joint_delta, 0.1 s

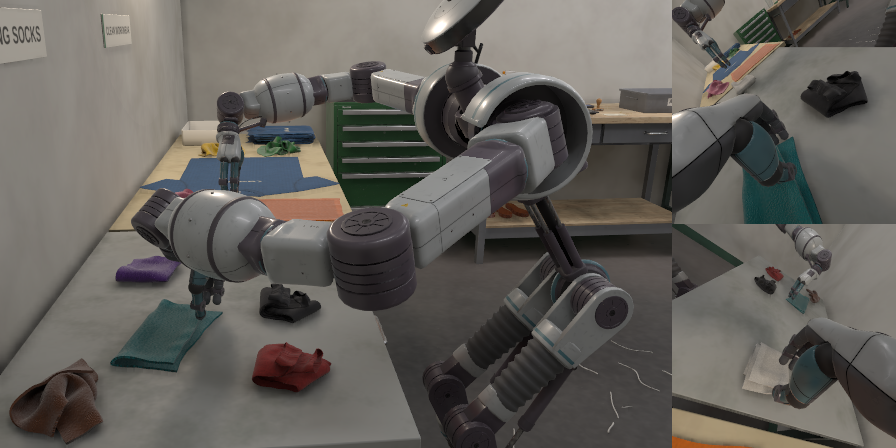R joints -42 105 63 90 134 -69 -80, 661 -474 933, 1 5 -100, 14 99 5, 40, tips 21 28 153, 30 88 155, 6 88 155. L joints 102 44 -80 92 112 -71 -67, 700 113 843, -2 -2 -100, 30 95 -3, 46, tips 21 -25 153, 30 -91 155, 5 -91 155. Torso joints 393. Base. Camera 586 1332 1394, -12 -95 -30, -99 12 1

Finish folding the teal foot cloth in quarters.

R520485499531475525566502t500499500i500500500m500500500 L497499488496499511491501t500500500i500500500m500500500
